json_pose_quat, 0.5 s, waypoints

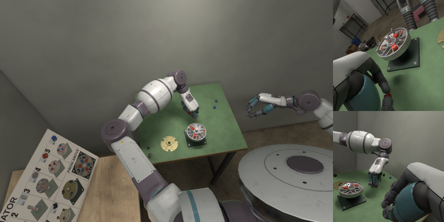R 565 -222 185, -8 50 -86, 75 60 28, 0, tips 20 51 152, 30 65 155, 6 64 154. L 705 51 40, 7 -13 -99, 82 57 -2, 0, tips 24 -42 134, 27 -70 136, 9 -54 85. Base. Camera 45 285 1029, 58 -8 -81, -13 -99 0
{"right": {"position": [0.565, -0.222, 0.185], "rotation": [0.143, -0.387, -0.884, -0.221], "gripper": 0.000, "thumb": [0.020, 0.051, 0.152], "index": [0.030, 0.065, 0.155], "middle": [0.006, 0.064, 0.154]}, "left": {"position": [0.705, 0.051, 0.040], "rotation": [0.063, 0.462, 0.883, -0.042], "gripper": 0.000, "thumb": [0.024, -0.042, 0.134], "index": [0.027, -0.070, 0.136], "middle": [0.009, -0.054, 0.085]}, "base": [0.000, 0.000, 0.000]}

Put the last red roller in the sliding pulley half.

{"right": {"thumb": [0.021, 0.053, 0.152], "index": [0.030, 0.063, 0.155], "middle": [0.006, 0.063, 0.154]}, "left": {"position": [0.684, 0.032, 0.096], "rotation": [0.037, 0.530, 0.847, -0.040], "thumb": [0.025, -0.046, 0.131], "index": [0.028, -0.066, 0.134], "middle": [0.009, -0.055, 0.083]}}
